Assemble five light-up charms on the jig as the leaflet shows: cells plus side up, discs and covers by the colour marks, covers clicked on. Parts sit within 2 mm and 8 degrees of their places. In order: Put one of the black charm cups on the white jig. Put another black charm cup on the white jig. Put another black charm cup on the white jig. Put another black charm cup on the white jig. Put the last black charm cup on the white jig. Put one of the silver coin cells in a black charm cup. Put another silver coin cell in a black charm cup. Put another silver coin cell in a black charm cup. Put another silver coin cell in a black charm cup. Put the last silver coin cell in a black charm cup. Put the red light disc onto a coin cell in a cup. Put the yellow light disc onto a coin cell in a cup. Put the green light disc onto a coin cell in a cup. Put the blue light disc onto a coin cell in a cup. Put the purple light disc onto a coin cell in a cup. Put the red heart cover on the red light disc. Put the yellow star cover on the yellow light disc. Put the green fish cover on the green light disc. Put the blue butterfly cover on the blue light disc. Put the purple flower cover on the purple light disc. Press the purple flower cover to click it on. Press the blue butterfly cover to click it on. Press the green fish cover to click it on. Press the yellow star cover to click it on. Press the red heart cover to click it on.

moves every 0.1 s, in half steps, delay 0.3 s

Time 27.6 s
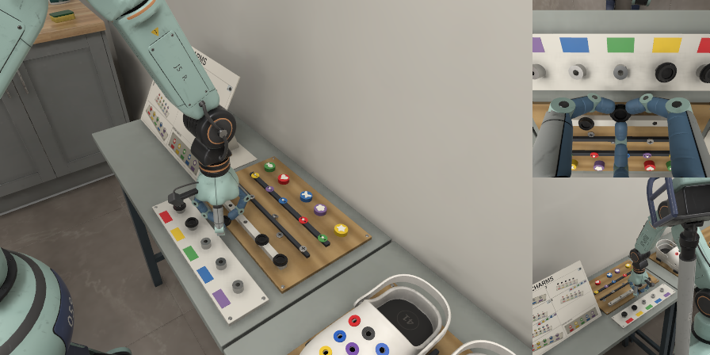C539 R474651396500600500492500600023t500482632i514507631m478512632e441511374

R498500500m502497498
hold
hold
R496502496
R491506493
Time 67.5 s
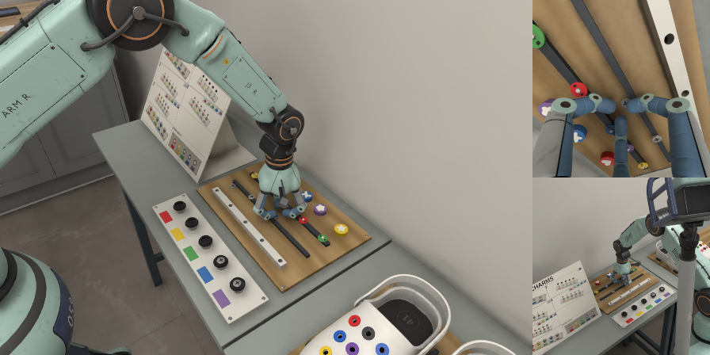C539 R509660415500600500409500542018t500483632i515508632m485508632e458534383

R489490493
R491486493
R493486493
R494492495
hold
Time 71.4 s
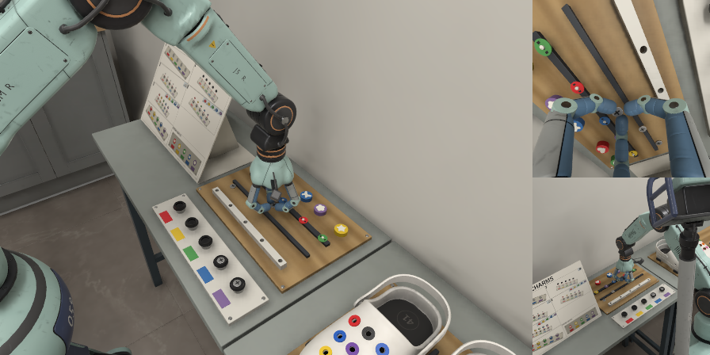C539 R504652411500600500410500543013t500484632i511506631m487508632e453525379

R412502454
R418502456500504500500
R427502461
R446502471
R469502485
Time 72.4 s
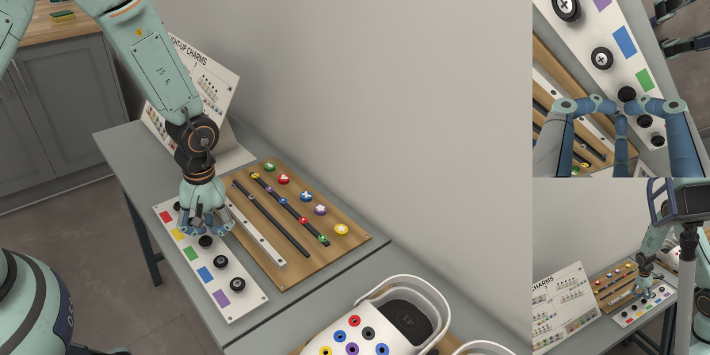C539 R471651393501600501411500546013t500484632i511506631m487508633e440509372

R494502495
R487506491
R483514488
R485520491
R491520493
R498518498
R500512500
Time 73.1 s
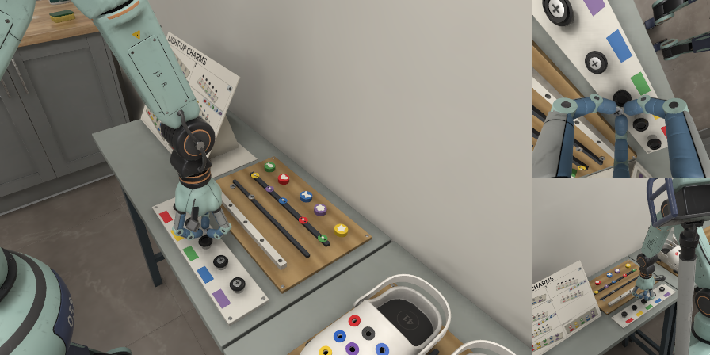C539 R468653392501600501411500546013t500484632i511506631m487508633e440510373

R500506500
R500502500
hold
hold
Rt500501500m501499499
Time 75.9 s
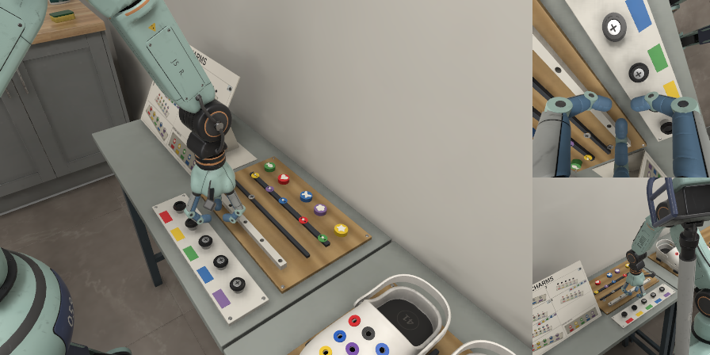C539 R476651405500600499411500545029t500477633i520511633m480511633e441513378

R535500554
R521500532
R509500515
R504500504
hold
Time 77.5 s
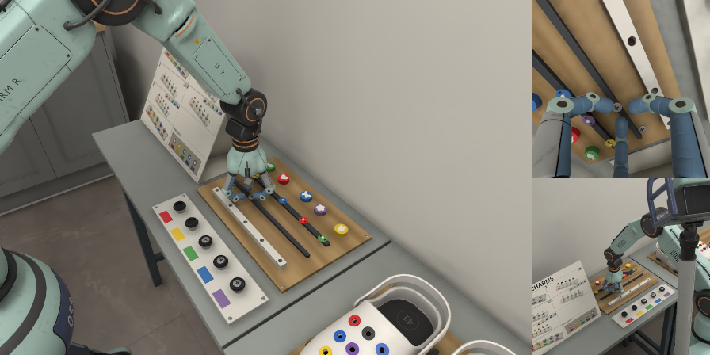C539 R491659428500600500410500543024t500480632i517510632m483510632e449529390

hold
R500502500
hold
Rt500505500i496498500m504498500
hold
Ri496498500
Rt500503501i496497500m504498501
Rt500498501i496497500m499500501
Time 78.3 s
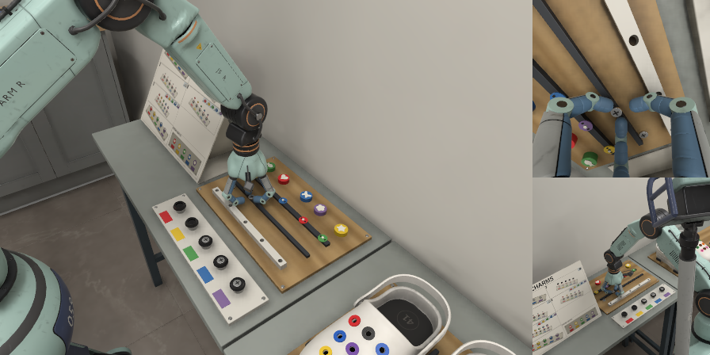C539 R491661428500600500409500543021t500482632i517510633m484509632e450530390

Ri496497500
Rt500498500i495498500
Ri495498500
Ri495498500
Ri495497500
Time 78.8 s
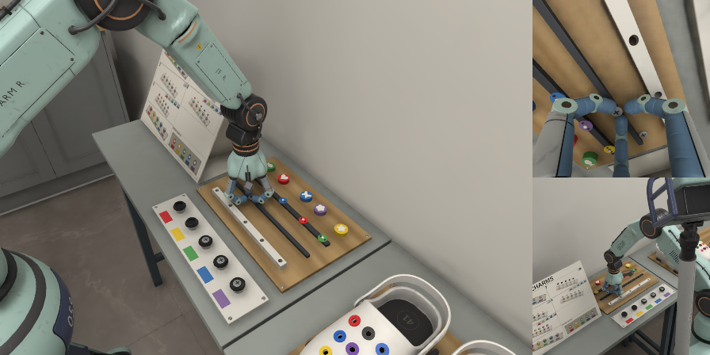C539 R491660428500600500409500543014t500483632i511506633m486508632e449530390

Rt500501499i499499498m502499499
Rt500502500i499499498m503499499
hold
R500498500t500502500
R500492500m501498500
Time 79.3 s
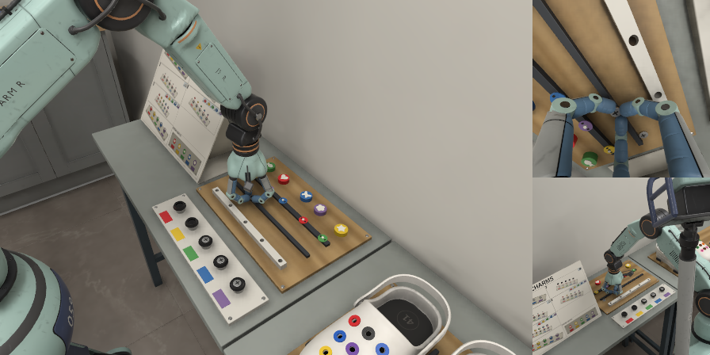C539 R491661428500600500409500543010t500483632i505503632m486508632e450530390

R500480500
R498468500m501498499
R492464495
R485464491
R462474474
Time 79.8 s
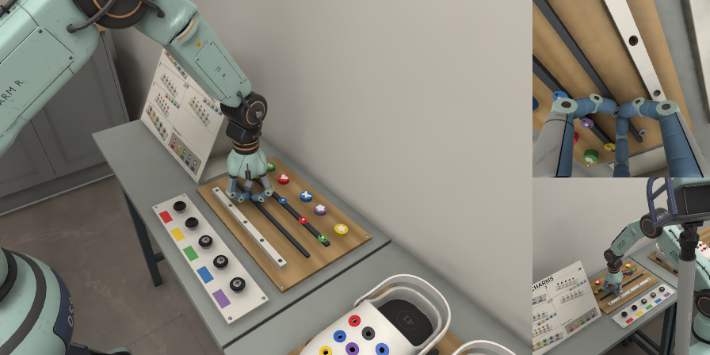C539 R491658428500600500410500543009t500484633i505503631m487508632e449529390

R436486458
R417496444
R407502437
R413502442
R424502449500498502500
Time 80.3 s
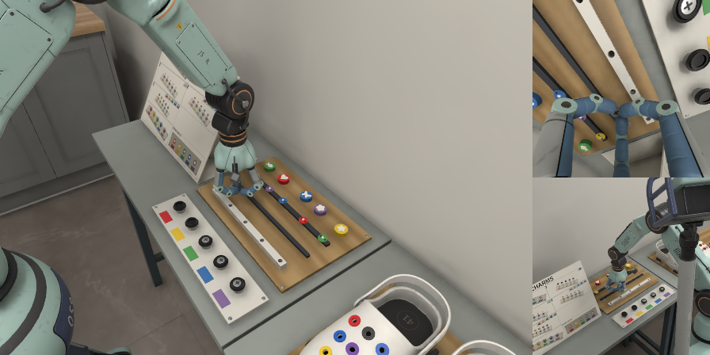C539 R482651422501600500410500543008t500484633i505503631m487508632e443519385

R453502467
R477502484
R490500495
hold
Rt500502498m500497499
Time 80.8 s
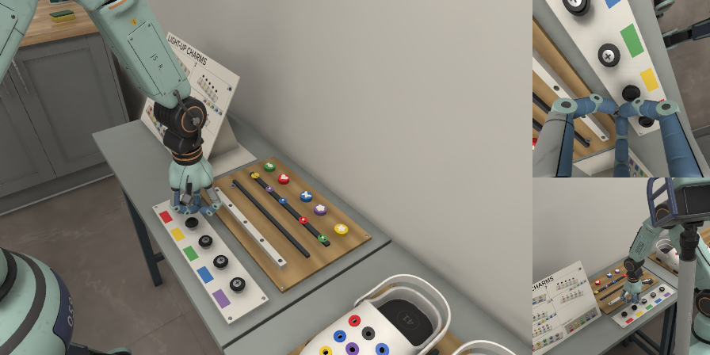C539 R462651408500600501409500542008t500484633i505503631m487508632e435510380

hold
R500502498
R492504495
R487506491
R483512490
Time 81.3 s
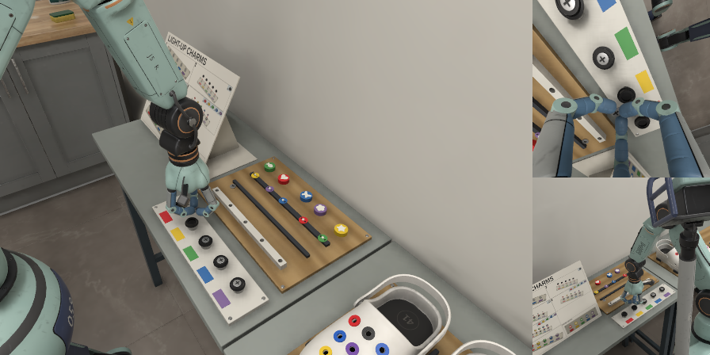C539 R461651407500600501409500542009t500484632i505503631m487508632e435510380

R485520491
R491522493
R496518498
R500512500
R500506500
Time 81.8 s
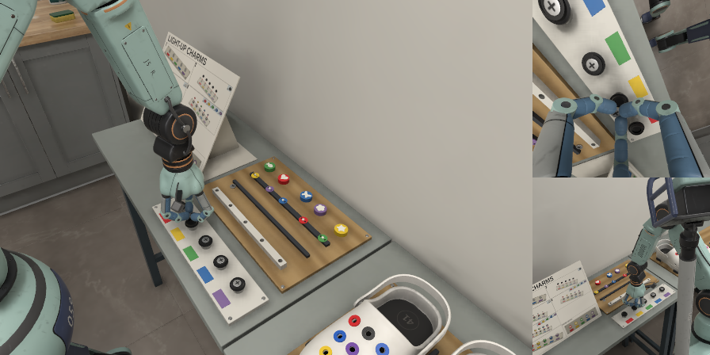C539 R458654405500600501409500542009t500484632i505503631m486508632e436510381

R500502500
hold
hold
Rt500501500m501499499
Rt500500501m501500500
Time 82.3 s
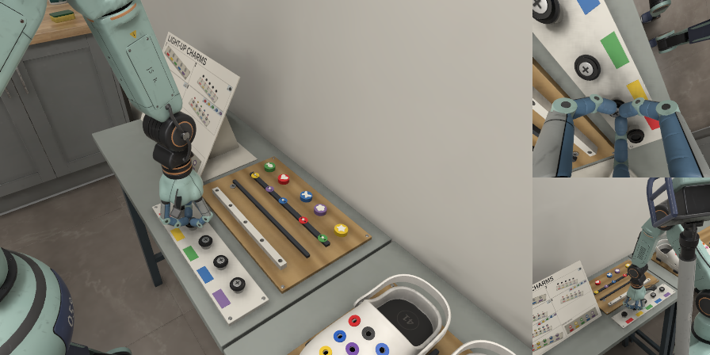C539 R457657405500600500409500542009t500484632i505503631m486508632e437512382

Rt500498500i502501500m498501500
Rt500496499i504502500m496502500
Rt500491500i513508501m491504500
Rt500495500i513508501m495503500
hold
Ri505503501
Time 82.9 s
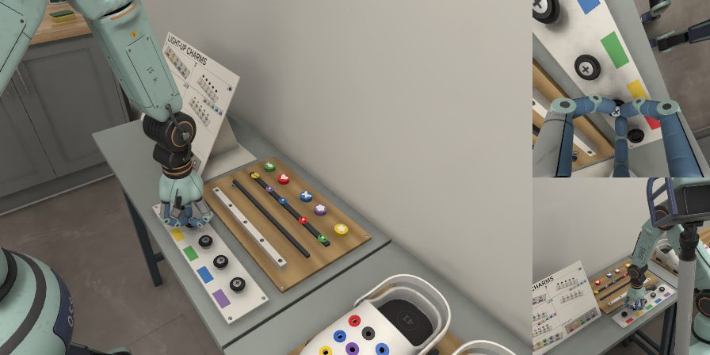C539 R457657405500600500409500542012t500482632i506504631m485509632e437512382

hold
hold
Rt500500501i501500500
R500498500
R500490500
R500482500
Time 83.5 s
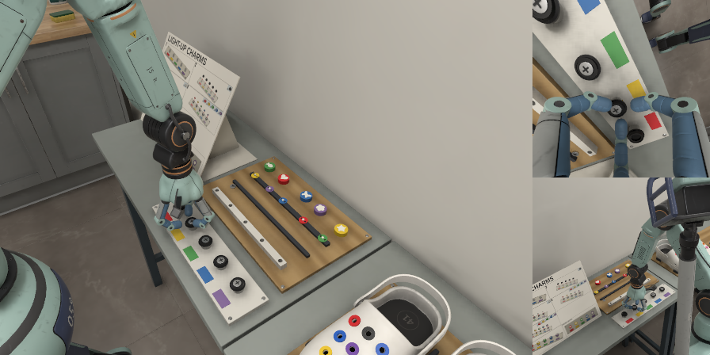C539 R457657405500600500409500542030t500477632i519511633m480512632e437512382

R502478504498502500500
R505476509498506500500
R516480526500518500500
R532488547500536500500
R546496571500550500500
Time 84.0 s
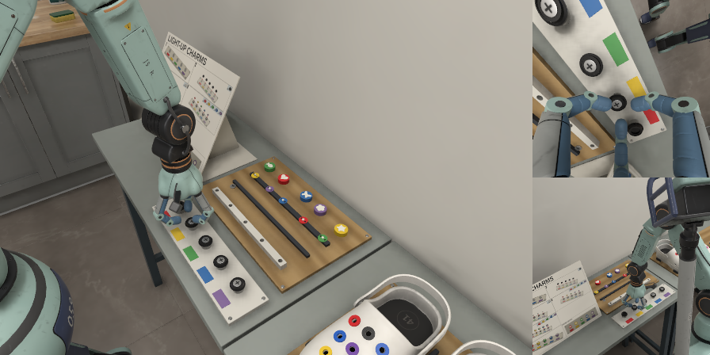C539 R457653405500600500410500543030t500477633i520511632m480512632e435510381

R554500585500560500500
R558504590500566500500
R558506592500568498500
R554508585500564498500
R549508577502556498500
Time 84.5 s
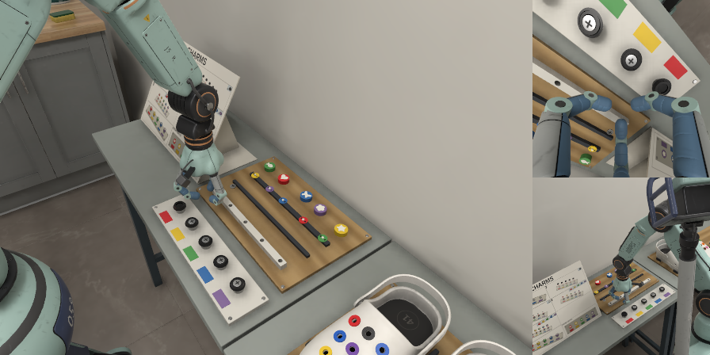C539 R470651425500600500441500581030t500477633i520511632m480512632e438516388

R539506558502542500500
R523504534502526500500
R511502515502512498500
hold
hold
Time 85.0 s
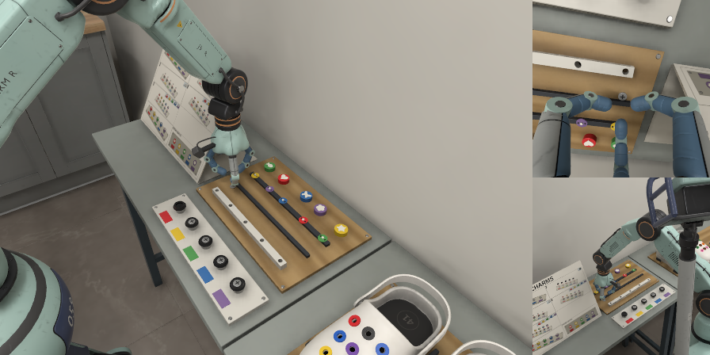C539 R481653443499600500482500598030t500477633i520511632m480512632e442527396

R500500500
hold
R500502500t500502499i498499499m502499499
R500508500
R500518498
R500528498i498499500m502499500
R500536498t500501500
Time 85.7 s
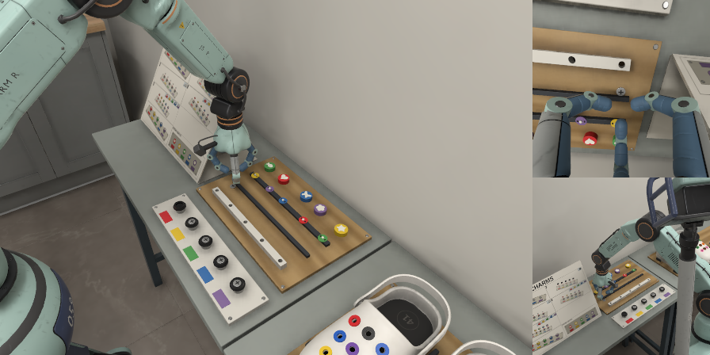C539 R481653443500600501483499599029t500477633i520511632m480511632e442528396

R500536500t500499501i501501501m499501501
R500528500t500500501i501501501m500500501
R500516500
R500506500
hold
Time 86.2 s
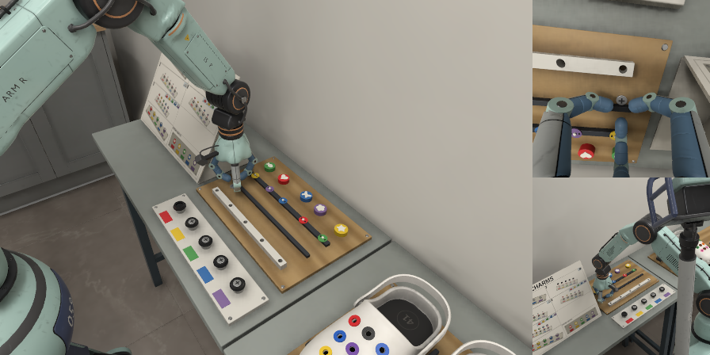C539 R481661443500600500483500599025t500479632i517510632m482510632e444532398

hold
Rt500505500i496497500m504498500
hold
Ri496497500m504497500
Rt500504500i496498500m504497500
Ri496498500m504497500
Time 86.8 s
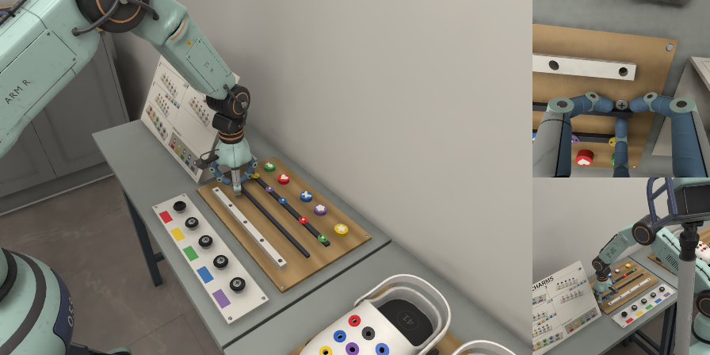C539 R481662443500600501483499599024t500480633i518510633m483510633e445533399

Rt500500499i499500499m501500499
R500504502t500500498i498499498m502499498
hold
R498502500
R496500498t500501500
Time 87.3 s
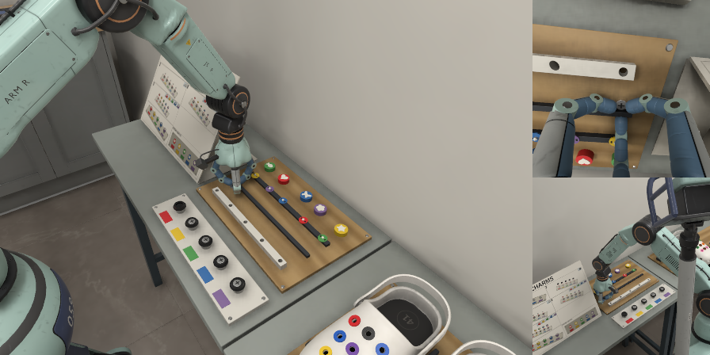C539 R481662443500600501483499599015t500484633i514508633m487508633e445533399

R496496498
R496492498
R498482498i500499500
R498468498
R496460498
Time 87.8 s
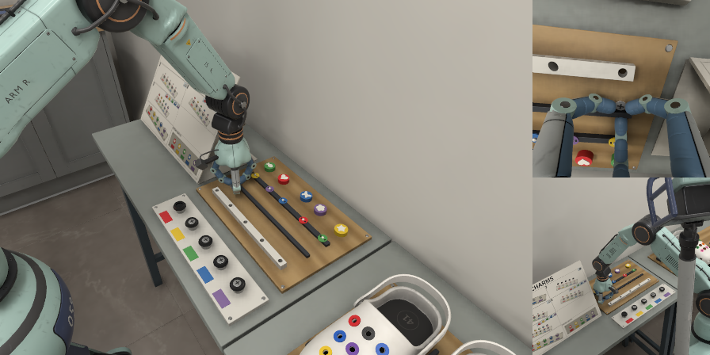C539 R481662443500600501483499599016t500483632i513508632m486508633e444533399

R492456495t500502499i500498499
R477464484
R455478468498502500500
R434492454498504500500
R421498444500504502500
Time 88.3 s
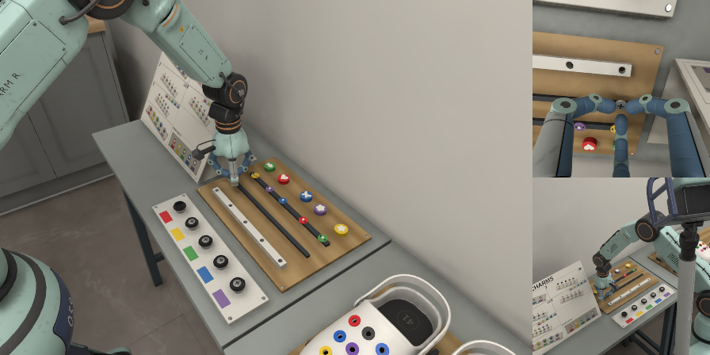C539 R480654442500600501483499599014t500483632i513508632m488507631e442527396

R421502444500504502500
R427502447
R447502461500502500500
R468502479
R485502491
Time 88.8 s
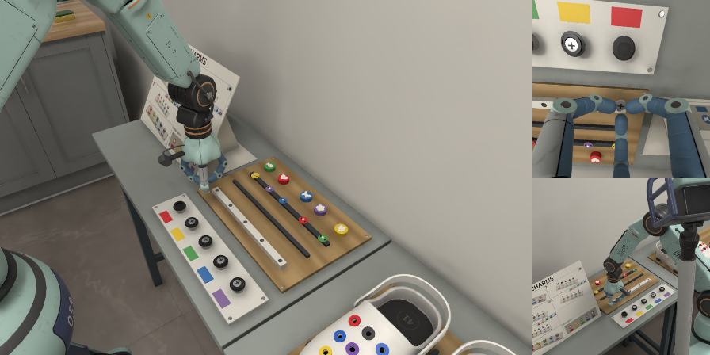C539 R463651430500600500486500599014t500484632i513508632m488507631e434516390

hold
hold
hold
R492502495
R485506491
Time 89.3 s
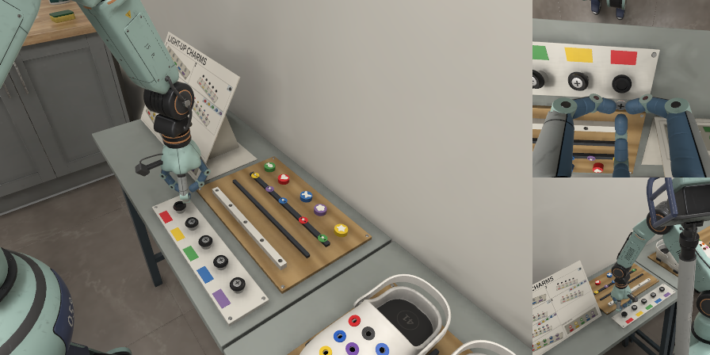C539 R454652424500600501487499599014t500484632i513508632m488507631e431512388

R483512488
R485518491
R490520495
R496520498
R498514498
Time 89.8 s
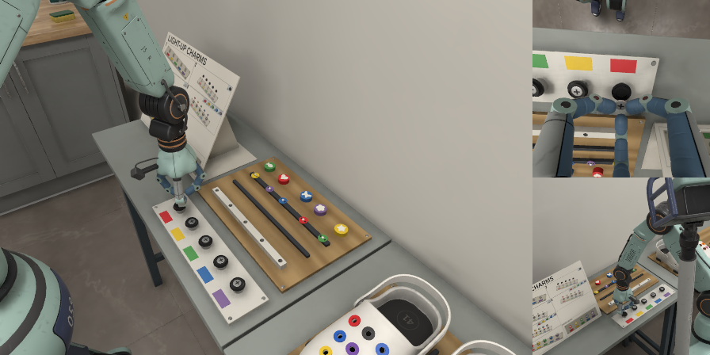C539 R452654422500600501487500599014t500484632i513508632m488507631e431512389

R500506500
hold
hold
Ri499499500
Rt500501500i500499500
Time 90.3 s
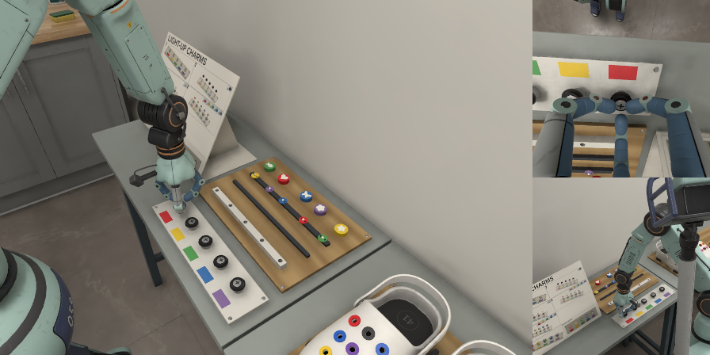C539 R451657421500600501487500599014t500484632i513508632m488507631e432515391

Rt500499500i501501500m499501500
Rt500496500i503502500m497502500
Rt500494500i505503500m495503500
Rt500495500i505503500m493504501
hold
hold
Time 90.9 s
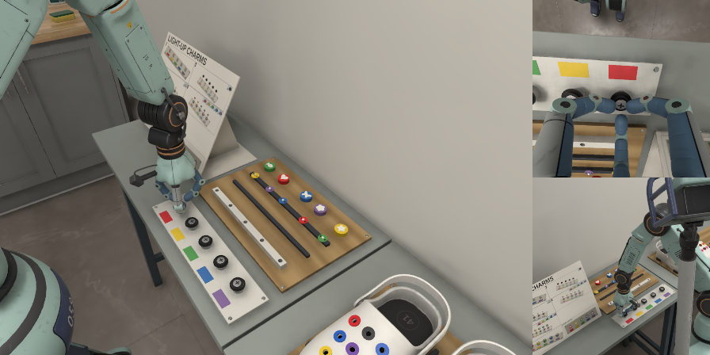C539 R451657421500600501487500599017t500482632i514508632m487507631e432515391

hold
R500498500
R500494500
R500486500
R502480500
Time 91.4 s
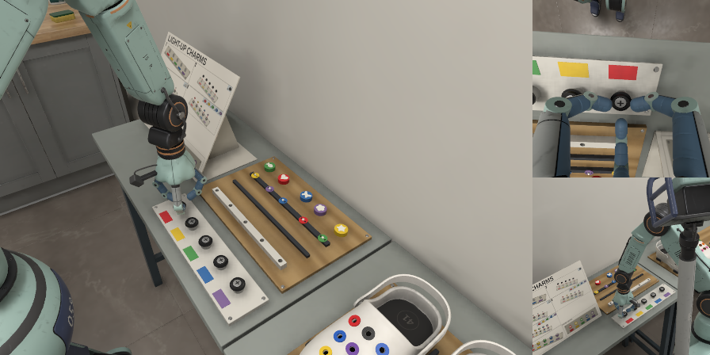C539 R451657421500600500487500599029t500477632i519511632m481511632e432514391

R508476499
R518478496500496500500
R545484492500490500500
R572492487500486500500
R596498481500482500500
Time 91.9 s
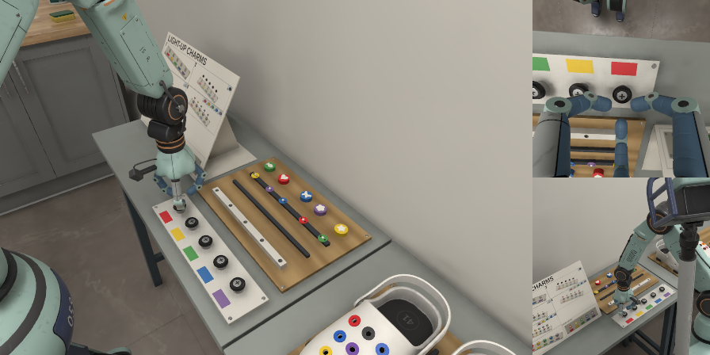C539 R453652421500600501486499599029t500477632i519511632m481511632e431511387

R608500480498480500500
R614500479498478500500
R614500479500478500500
R613500478500480500500
R613500478500478498500
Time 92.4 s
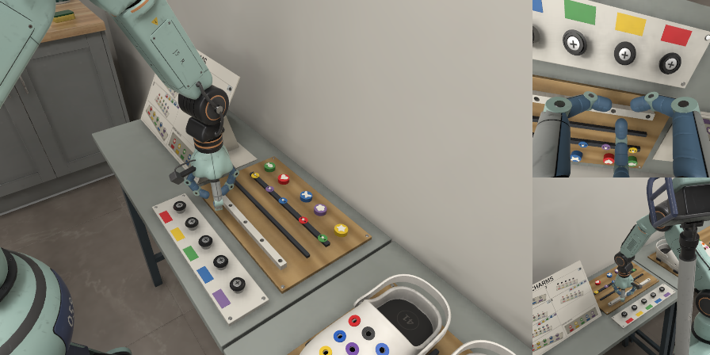C539 R475651417500600500471500596029t500477632i519511632m481511632e439515384

R616502479500478498500
R613502478500480498500
R600500479500480498500
R584500484500484498500
R555500491500490498500
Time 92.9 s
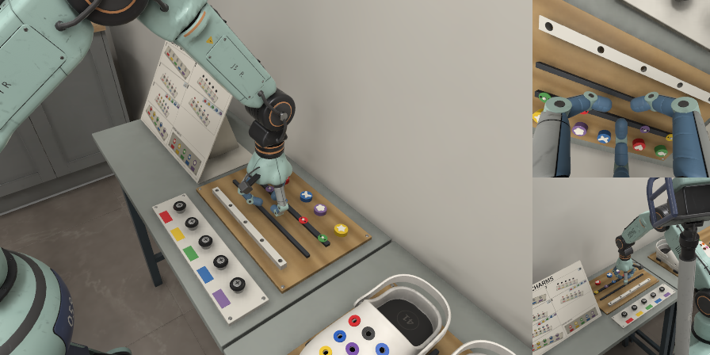C539 R507651411499600500452500588029t500477632i519511632m481511632e453525380

R528500497500494498500
R510500499
hold
hold
hold
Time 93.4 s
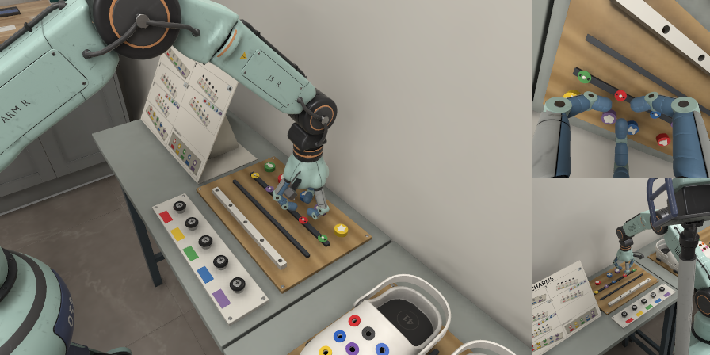C539 R523651409500600500443500582029t500477632i519511632m481511632e461535377

R500504500
R500512500
R500524500
R500534500
R500536502
R500534500
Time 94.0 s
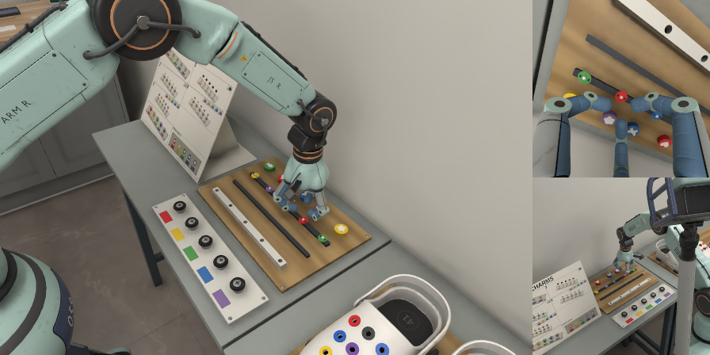C539 R523652408500600500443500582029t500477632i519511632m481511632e461535378

R500522500
R500512500
hold
hold
Rt500505501i496498500m504498500
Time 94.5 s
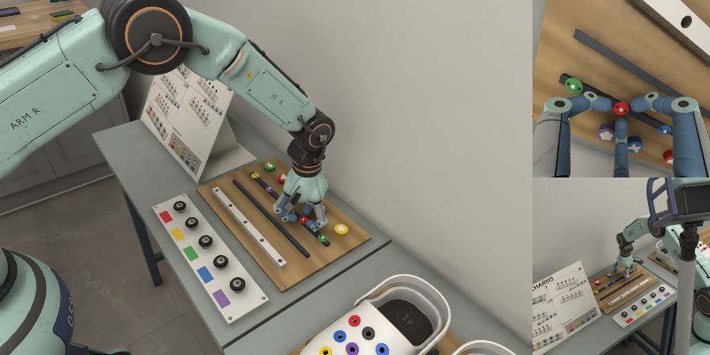C539 R523661408500600500443500582029t500477632i519511632m481511632e464540379

hold
Rm504498500
Rt500503501i496498500m504497500
Ri496498500m504497500
Rt500503501i496498501m504497501
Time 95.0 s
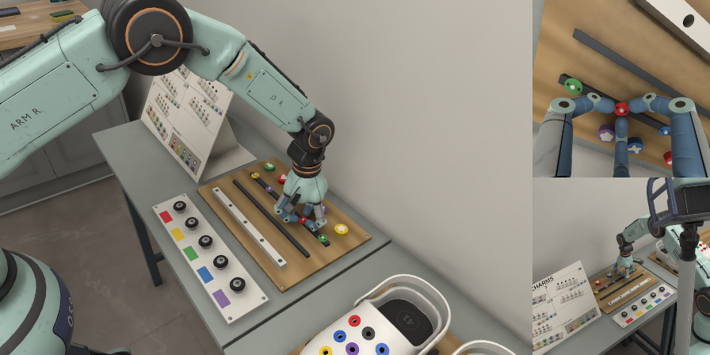C539 R523661408501600500443500582020t500482632i516510632m484510632e464541379

Rt500498501i501500500m501500500
Rt500500499i498498498m503499498
Rt500502498i496497496m505498496
R500500500m504498497
R500494500i496498498m503498498
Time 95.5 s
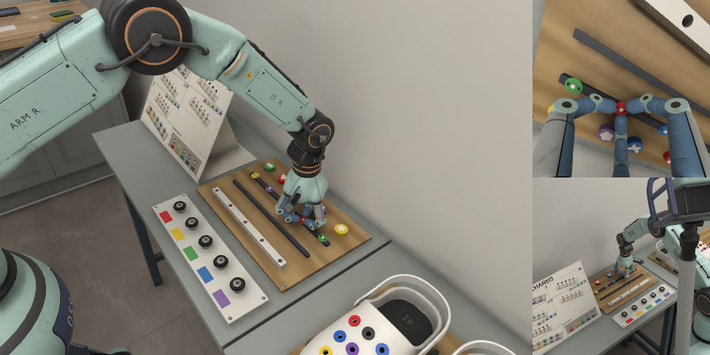C539 R523661408501600500443500582016t500484632i514508633m487507633e464540379

R500480500
R498468500i495498497m504498497
R492462501t500504498i494497497m505497497
R484462504i494497496
R457474510t500505497i493496496m506497496
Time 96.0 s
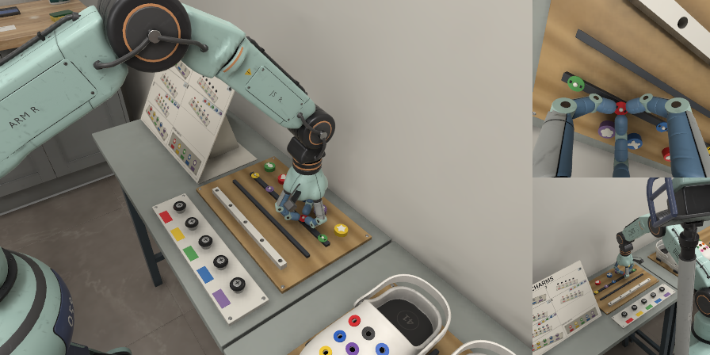C539 R523658408500600500443500582015t500483632i514508632m487507632e463539379

R430486516
R408494519
R395498522m506496496
R387500524500502502500
R389500524
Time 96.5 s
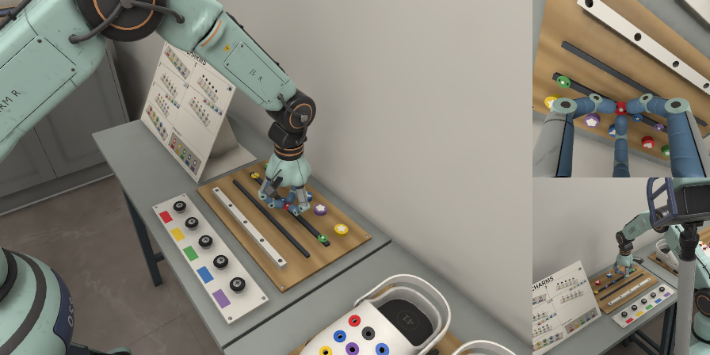C539 R511651411501600500443500582015t500484632i514508632m487507632e457529379

R389500524
R389500524
R389502526
R393502524
R404502521
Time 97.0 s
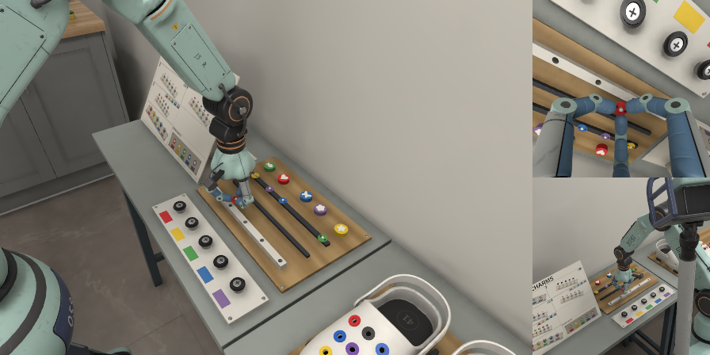C539 R481651417501600500444500583015t500484632i514508633m487507632e444518383

R418502518500500500500
R447502511
R473502506
R490502503
hold
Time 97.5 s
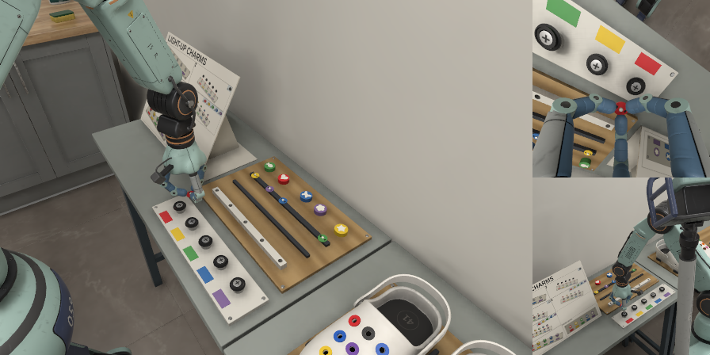C539 R454651423501600500443500583015t500484632i514508633m487507632e431512388

hold
hold
R494502495500498500500
R487506491500496500500
R483512488500494500500i493496495m505496497
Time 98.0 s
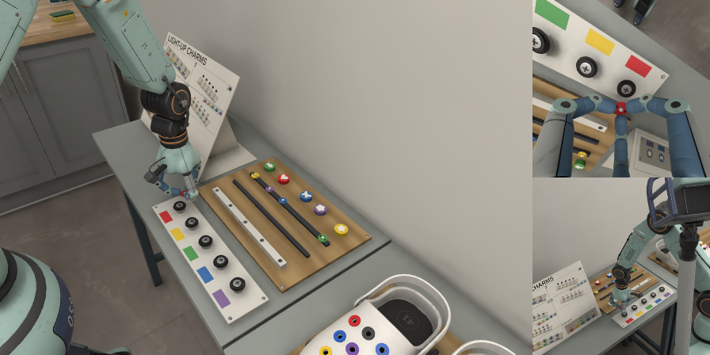C539 R453651423500600500444500583015t500483632i514508633m487507632e430512388

R483518488500494500500
R489522493
R496520498
R500514500
R500506500
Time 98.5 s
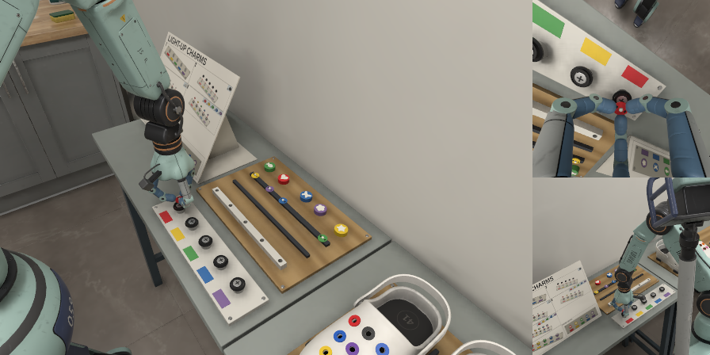C539 R449655421500600500440500580015t500484632i514508632m487507632e430512389

hold
hold
Rt500503498i497498497m503498498
Rt500501500i499500500m501500500
Rt500498500i502501500m498501500
Rt500495500i504502500m496502500
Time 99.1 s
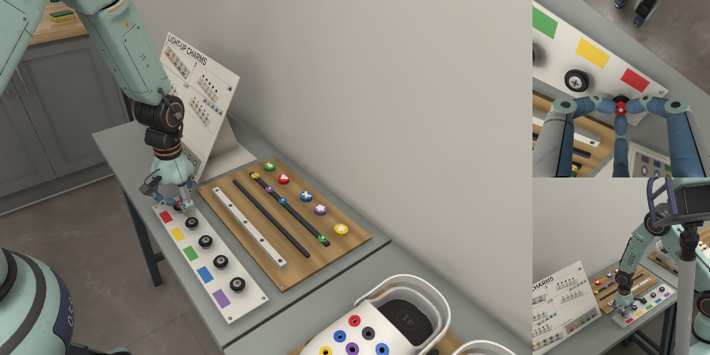C539 R449657421500600500440500580015t500483632i514508632m487507632e431514391

Rt500494500i506503500m493504500
hold
hold
hold
Rm500501500
